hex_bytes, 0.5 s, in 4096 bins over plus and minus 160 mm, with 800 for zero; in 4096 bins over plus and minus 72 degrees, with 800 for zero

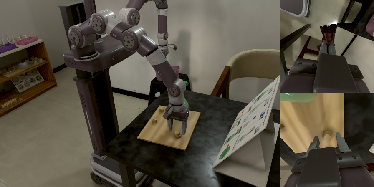R 109 692 843, 0 100 0, 89 0 -45, 56. L 116 680 1605, -1 100 0, 40 0 92, 8. Base. Camera 1488, -5 49 87, 100 10 0

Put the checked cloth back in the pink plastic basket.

7304333268048059C6671800800800800800800F05800800800
